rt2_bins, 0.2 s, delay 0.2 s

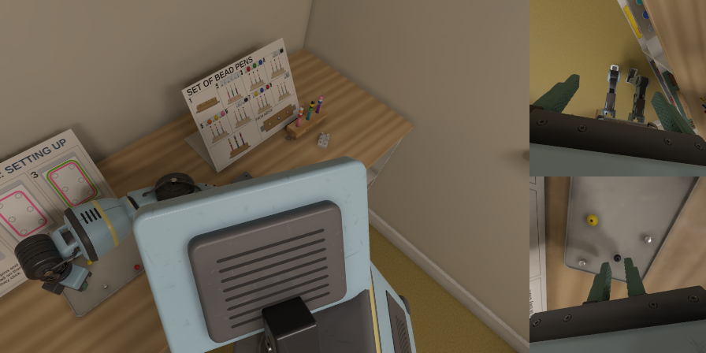R 638 -154 827, 0 0 -100, -97 23 0, 21. L 340 135 1044, 0 0 -100, 0 -100 0, 110. Base. Camera 217 66 1741, -4 -55 -83, -100 -5 8

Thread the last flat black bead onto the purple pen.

0 129 128 118 128 128 128 206 128 128 128 128 128 128 0 128 128 128
